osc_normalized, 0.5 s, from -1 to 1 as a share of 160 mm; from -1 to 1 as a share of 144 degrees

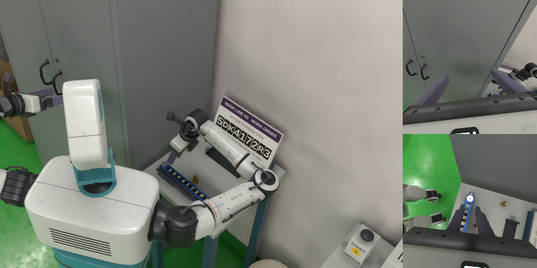R 460 -105 126, 10 32 -94, 92 -38 -3, 34. L 392 256 404, 85 -39 -37, -26 -90 34, 128. Base. Camera -614 -406 1405, 68 13 -72, 24 -97 5

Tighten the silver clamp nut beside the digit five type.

[-0.121, -0.372, 0.347, 0.180, -0.059, -0.002, 0.47, 0.000, 0.000, 0.000, 0.000, 0.000, 0.000, -1.00, 0.000, 0.000, 0.000]
